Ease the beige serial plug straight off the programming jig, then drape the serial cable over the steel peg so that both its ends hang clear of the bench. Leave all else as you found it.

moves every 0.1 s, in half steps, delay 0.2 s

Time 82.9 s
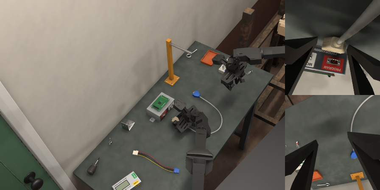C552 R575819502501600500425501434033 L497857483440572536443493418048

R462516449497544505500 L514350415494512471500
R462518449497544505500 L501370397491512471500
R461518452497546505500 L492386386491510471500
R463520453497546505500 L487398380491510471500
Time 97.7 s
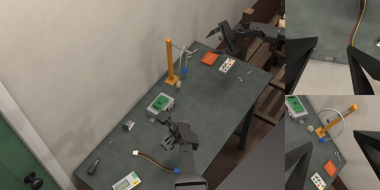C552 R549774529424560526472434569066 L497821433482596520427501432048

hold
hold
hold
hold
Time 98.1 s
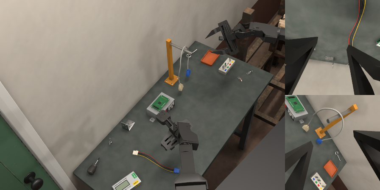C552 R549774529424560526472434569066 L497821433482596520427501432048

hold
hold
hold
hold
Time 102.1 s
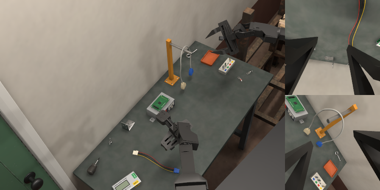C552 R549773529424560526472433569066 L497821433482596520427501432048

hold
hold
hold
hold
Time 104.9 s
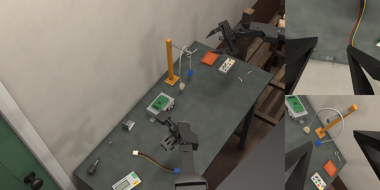C552 R549773529424560526472433569066 L497820433482596520427501432048

hold
hold
hold
hold
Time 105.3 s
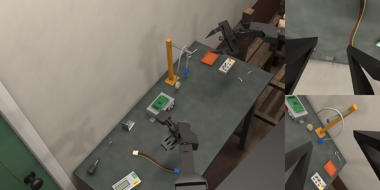C552 R549773529424560526472433569066 L497820433482596520427501432048

hold
hold
hold
hold
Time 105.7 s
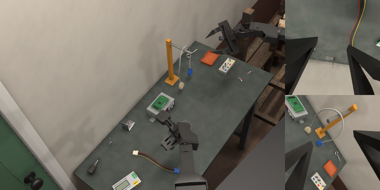C552 R549773529424560526472433569066 L497820433482596520427501432048

hold
hold
hold
hold
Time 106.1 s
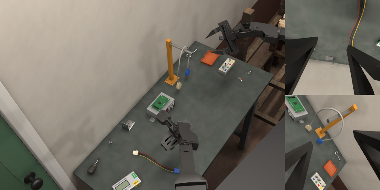C552 R550773529424560526472433569066 L497820433482596520427501432048

hold
hold
hold
hold
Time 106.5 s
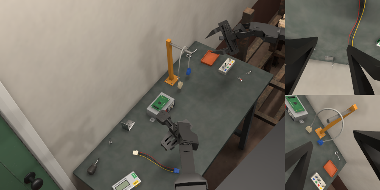C552 R550773529424560526472433569066 L497820433482596520427501432048

hold
hold
hold
hold
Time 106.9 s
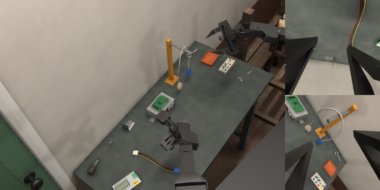C552 R550773529424560526472433569066 L497820432482596520427501432048

hold
hold
hold
hold
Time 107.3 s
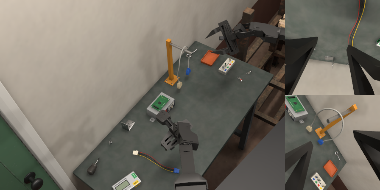C552 R550773529424560526472433569066 L497820432482596520427501432048

hold
hold
hold
hold
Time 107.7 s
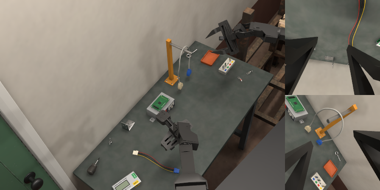C552 R550773529424560526472433569066 L497820432482596520427501432048

hold
hold
hold
hold
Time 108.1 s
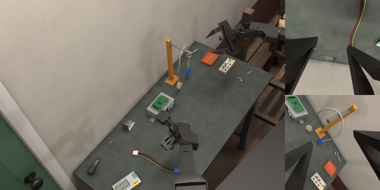C552 R550773529424560526472433569066 L497820432482596520427501432048

hold
hold
hold
hold
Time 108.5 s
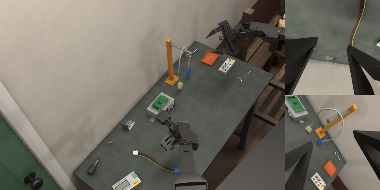C552 R550773529424560526472433569066 L497820432482596520427501432048

hold
hold
hold
hold
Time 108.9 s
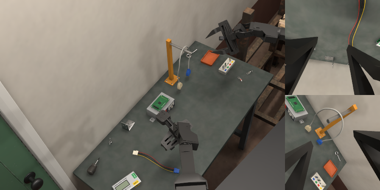C552 R550773529424560526472433569066 L497820432482596520427501432048

hold
hold
hold
hold
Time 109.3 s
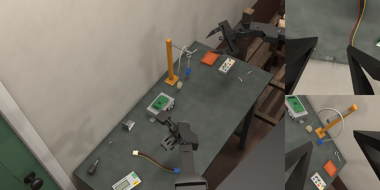C552 R550773529424560526472433569066 L497820432482596520427501432048

hold
hold
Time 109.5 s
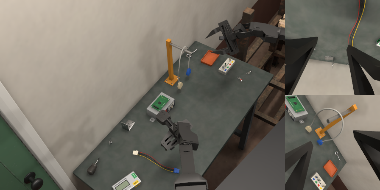C552 R550773529424560526472433569066 L497820432482596520427501432048

hold
hold
hold
hold
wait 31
done
